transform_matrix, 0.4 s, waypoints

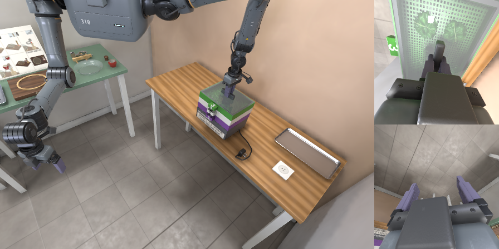R 516 -147 158, 0 0 -100, 0 -100 0, 94. L -17 576 223, -1 0 -100, -71 71 1, 17. Base. Camera 872 386 876, -69 -1 -73, -10 99 7
right matrix: 1.000 0.000 0.000 0.516 0.000 -1.000 0.001 -0.147 0.000 -0.001 -1.000 0.158; gripper: 0.094
left matrix: -0.708 -0.706 -0.006 -0.017 -0.706 0.708 0.003 0.576 0.002 0.006 -1.000 0.223; gripper: 0.017
base: 0.000 0.000 0.000

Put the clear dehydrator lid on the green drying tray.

right matrix: 1.000 0.000 0.000 0.516 0.000 -1.000 0.000 -0.147 0.000 0.000 -1.000 0.160
left matrix: -0.708 -0.706 -0.005 -0.016 -0.706 0.708 0.002 0.575 0.002 0.005 -1.000 0.229; gripper: 0.000
